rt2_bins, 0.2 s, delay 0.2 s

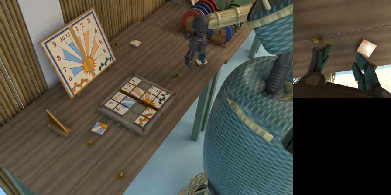R 546 -345 73, 0 1 -100, -29 -96 0, 71. Base. Camera -109 682 1095, 47 -48 -74, -71 -71 0

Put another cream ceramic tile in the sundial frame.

0 131 104 116 127 128 117 92 128 128 128
